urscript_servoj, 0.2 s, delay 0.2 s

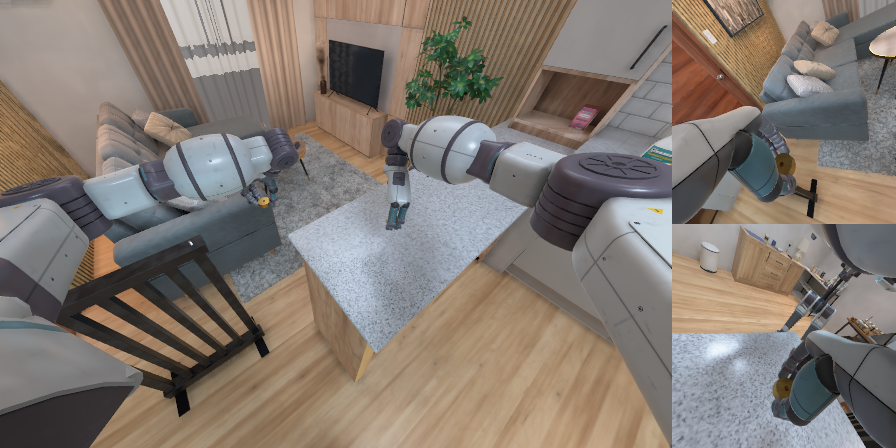R joints 107 6 -100 55 115 -108 -141, 736 28 946, 0 0 -100, -98 -19 0, 33, tips 22 31 153, 30 84 155, 6 84 155. L joints 81 60 -66 102 46 -114 126, 671 475 945, 0 0 -100, 6 -100 0, 33, tips 21 -30 153, 30 -84 155, 6 -83 155. Torso joints 492. Base. Head 20 46. Camera 184 27 1459, 65 24 -72, 34 -94 0
servoj([1.8642, 0.1105, -1.7498, 0.9546, 2.0127, -1.8874, -2.4567]) # right
rq_move(184) # right
set_thumb([0.022, 0.031, 0.153]) # right
set_index([0.030, 0.084, 0.155]) # right
set_middle([0.006, 0.084, 0.155]) # right
servoj([1.4114, 1.0518, -1.1544, 1.7877, 0.8048, -1.9865, 2.2046]) # left
rq_move(184) # left
set_thumb([0.021, -0.030, 0.153]) # left
set_index([0.030, -0.084, 0.155]) # left
set_middle([0.006, -0.083, 0.155]) # left
set_torso([0.492])
set_base([0.000, 0.000, 0.0000])
set_head([0.3498, 0.8029])

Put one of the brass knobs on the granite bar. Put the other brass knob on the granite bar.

servoj([1.8464, 0.1686, -1.7088, 0.9268, 2.0526, -1.8444, -2.3164]) # right
rq_move(216) # right
set_thumb([0.023, 0.042, 0.151]) # right
set_index([0.029, 0.075, 0.153]) # right
set_middle([0.006, 0.081, 0.153]) # right
servoj([1.3983, 1.0815, -1.1732, 1.9123, 0.7664, -1.9329, 2.1126]) # left
rq_move(217) # left
set_thumb([0.022, -0.042, 0.151]) # left
set_index([0.029, -0.076, 0.153]) # left
set_middle([0.006, -0.079, 0.154]) # left
set_base([0.000, 0.000, 0.0003])
